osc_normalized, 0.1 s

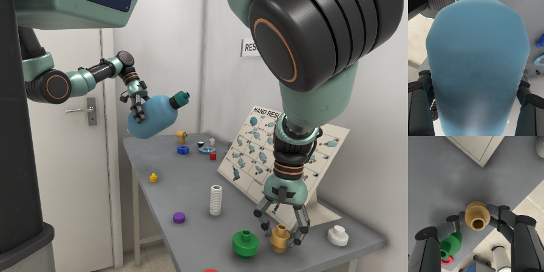R 230 -441 38, 0 0 -100, -4 -100 0, 32, tips 0 -24 144, 12 26 146, -12 25 146. L 476 94 213, -2 -57 -82, 100 7 -7, 117, tips 0 67 146, 12 -67 147, -12 -67 147. Base. Camera -306 -484 396, 88 40 -25, 42 -91 4

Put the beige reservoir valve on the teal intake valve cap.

[0.000, 0.000, 0.006, 0.000, 0.000, 0.000, 0.73, 0.000, 0.000, 0.000, 0.000, 0.004, 0.007, 0.000, 0.000, 0.000, 0.000, 0.000, 0.000, 0.000, 0.000, 0.000, -0.62, 0.000, 0.000, 0.000, 0.000, 0.000, 0.000, 0.000, 0.000, 0.000, 0.000, 0.000, 0.000]
